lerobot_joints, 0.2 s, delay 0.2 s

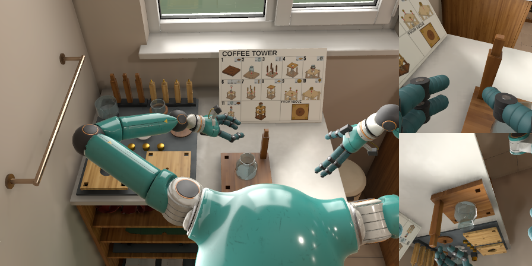R joints 58 94 7 139 -55 77 84, 327 -171 1036, 14 53 -84, -97 24 -1, 126, tips 0 -75 146, 12 74 147, -12 74 147. L joints 106 95 -88 128 -38 15 -142, 477 103 958, 31 -84 -45, -93 -36 3, 34, tips 0 26 146, 12 -24 147, -12 -25 146. Torso joints 386. Base. Camera -471 96 1971, 67 10 -74, 11 -99 -4
{"right_j1.pos": 58.2, "right_j2.pos": 94.4, "right_j3.pos": 7.4, "right_j4.pos": 138.5, "right_j5.pos": -54.7, "right_j6.pos": 77.1, "right_j7.pos": 84.5, "right_grip.pos": 100, "right_thumb_x.pos": 0.0, "right_thumb_y.pos": -74.9, "right_thumb_z.pos": 145.6, "right_index_x.pos": 11.5, "right_index_y.pos": 73.6, "right_index_z.pos": 146.7, "right_middle_x.pos": -11.5, "right_middle_y.pos": 73.6, "right_middle_z.pos": 146.7, "left_j1.pos": 106.1, "left_j2.pos": 94.5, "left_j3.pos": -88.0, "left_j4.pos": 128.1, "left_j5.pos": -38.4, "left_j6.pos": 15.1, "left_j7.pos": -142.0, "left_grip.pos": 27, "left_thumb_x.pos": 0.0, "left_thumb_y.pos": 26.0, "left_thumb_z.pos": 145.7, "left_index_x.pos": 11.5, "left_index_y.pos": -24.5, "left_index_z.pos": 146.6, "left_middle_x.pos": -11.5, "left_middle_y.pos": -25.0, "left_middle_z.pos": 146.4, "t1.pos": 386.0, "forward.pos": 0.0, "left.pos": 0.0, "turn_left.pos": 0.0}

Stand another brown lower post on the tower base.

{"right_j1.pos": 58.1, "right_j2.pos": 94.3, "right_j3.pos": 7.3, "right_j4.pos": 138.6, "right_j5.pos": -54.9, "right_j6.pos": 77.1, "right_j7.pos": 84.5, "right_grip.pos": 100, "right_thumb_x.pos": 0.0, "right_thumb_y.pos": -74.9, "right_thumb_z.pos": 145.6, "right_index_x.pos": 11.5, "right_index_y.pos": 73.6, "right_index_z.pos": 146.8, "right_middle_x.pos": -11.5, "right_middle_y.pos": 73.6, "right_middle_z.pos": 146.8, "left_j1.pos": 103.6, "left_j2.pos": 103.0, "left_j3.pos": -87.0, "left_j4.pos": 123.5, "left_j5.pos": -39.8, "left_j6.pos": 17.1, "left_j7.pos": -137.5, "left_grip.pos": 26, "left_thumb_x.pos": 0.0, "left_thumb_y.pos": 25.5, "left_thumb_z.pos": 145.7, "left_index_x.pos": 11.5, "left_index_y.pos": -24.8, "left_index_z.pos": 146.6, "left_middle_x.pos": -11.5, "left_middle_y.pos": -24.8, "left_middle_z.pos": 146.4, "t1.pos": 387.3, "forward.pos": 0.0, "left.pos": 0.1, "turn_left.pos": 0.0}
